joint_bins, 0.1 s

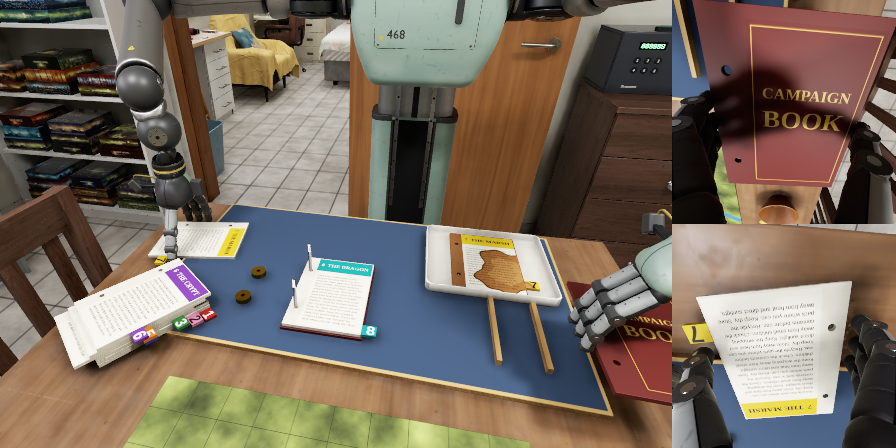R joints 91 84 -118 111 -65 -9 -72, 362 -471 24, -2 0 -100, -99 -11 2, 126, tips 0 -82 141, 23 73 146, 0 73 145, -23 73 145. L joints 103 35 -123 77 -66 17 40, 615 292 121, 0 -4 -100, 4 100 -4, 126, tips 0 79 143, 23 -72 146, 0 -71 146, -23 -71 146. Torso joints 720. Base. Camera 1013 -24 506, -83 -15 -54, -17 99 -1

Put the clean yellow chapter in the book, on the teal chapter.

127 127 128 127 130 128 128 255 128 129 129 128 128 128 128 128 128 128 128 128 128 128 128 128 128 128 128 237 128 128 128 128 128 128 128 128 128 128 128 128 128 128 128 128
